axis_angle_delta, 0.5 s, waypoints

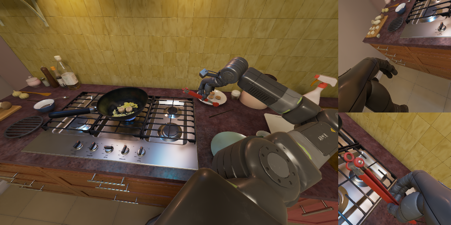R 288 -558 207, 11 8 -99, 80 -60 4, 6, tips 15 35 124, 24 56 125, 6 57 124, -10 43 56, -22 42 51. L 382 292 225, 0 0 -100, -100 0 0, 68, tips 15 -5 125, 24 -88 125, 7 -89 126, -10 -41 66, -22 -39 59. Base. Head -46 42. Camera 47 -61 570, 52 -53 -67, -72 -70 0

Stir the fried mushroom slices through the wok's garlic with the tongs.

right position: 7.3 4.2 3.5; rotation: 0.76 -0.64 -0.12 21.4; gripper: 0.0; thumb: 0.2 1.4 -0.5; index: -0.1 -0.8 -0.3; middle: 0.0 -0.6 -0.3; ring: 0.0 0.0 0.0; little: 0.0 0.0 0.0
left position: 0.0 0.0 -0.1; rotation: -0.70 0.71 0.04 0.1; gripper: 6.8; thumb: 0.0 0.0 0.0; index: 0.0 0.0 0.0; middle: 0.0 -0.1 0.0; ring: 0.0 -0.1 0.0; little: 0.0 0.0 -0.1
base: 0.0 0.0 0.0
